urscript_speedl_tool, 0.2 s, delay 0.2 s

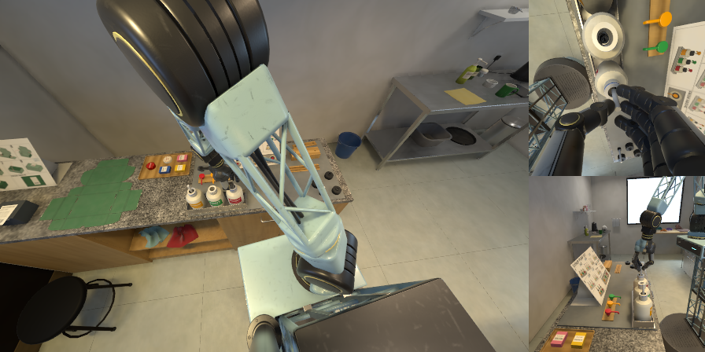R -164 721 484, 14 98 15, 5 -16 99, 7, tips 0 -15 176, 30 7 177, 0 15 179, -30 7 177. Base. Camera 941, 0 81 58, 100 0 0

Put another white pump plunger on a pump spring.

speedl(in_tool([0.001, 0.000, 0.003, 0.00, 0.00, 0.00]), a=5)
rq_move(242)
set_thumb([0.000, -0.018, 0.005])
set_index([0.000, 0.000, 0.000])
set_middle([0.000, 0.028, 0.008])
set_ring([0.000, 0.000, 0.000])
set_base([0.000, 0.000, 0.00])
